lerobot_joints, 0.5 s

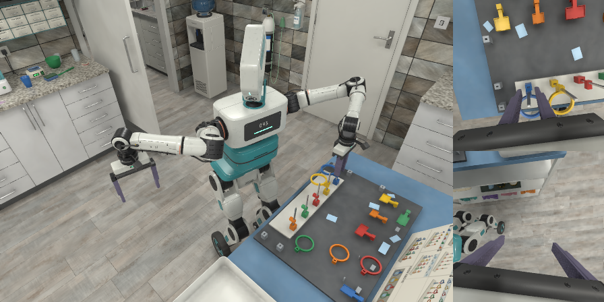R joints 117 16 67 98 62 100 59, 170 -603 234, 0 0 -100, 0 -100 0, 128. L joints 119 52 -111 112 -74 85 -109, 424 241 110, 3 1 -100, 26 -96 0, 34. Torso joints 327. Base. Camera 1039 -670 1079, -68 36 -64, 50 86 -5
{"right_j1.pos": 117.4, "right_j2.pos": 15.6, "right_j3.pos": 67.2, "right_j4.pos": 97.7, "right_j5.pos": 61.6, "right_j6.pos": 99.7, "right_j7.pos": 58.8, "right_grip.pos": 100, "left_j1.pos": 119.2, "left_j2.pos": 52.4, "left_j3.pos": -111.5, "left_j4.pos": 111.8, "left_j5.pos": -74.4, "left_j6.pos": 85.2, "left_j7.pos": -109.1, "left_grip.pos": 27, "t1.pos": 326.8, "forward.pos": 0.0, "left.pos": 0.0, "turn_left.pos": 0.0}

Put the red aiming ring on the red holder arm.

{"right_j1.pos": 117.4, "right_j2.pos": 15.6, "right_j3.pos": 67.1, "right_j4.pos": 97.6, "right_j5.pos": 61.5, "right_j6.pos": 99.8, "right_j7.pos": 58.9, "right_grip.pos": 100, "left_j1.pos": 127.4, "left_j2.pos": 49.9, "left_j3.pos": -107.2, "left_j4.pos": 105.0, "left_j5.pos": -65.6, "left_j6.pos": 95.2, "left_j7.pos": -112.0, "left_grip.pos": 27, "t1.pos": 325.8, "forward.pos": 0.0, "left.pos": 0.0, "turn_left.pos": 0.0}
